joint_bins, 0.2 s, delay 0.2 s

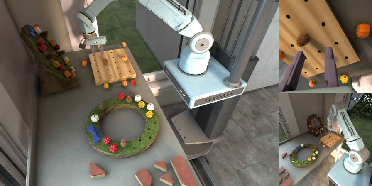R joints 16 46 -20 90 5 65 51, 546 -248 94, -7 13 -99, 90 -41 -12, 38. Torso joints 511. Base. Camera 644 758 724, -25 -68 -69, -94 34 0

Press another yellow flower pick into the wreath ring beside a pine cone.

126 142 109 116 118 119 142 136 128 128 128 128
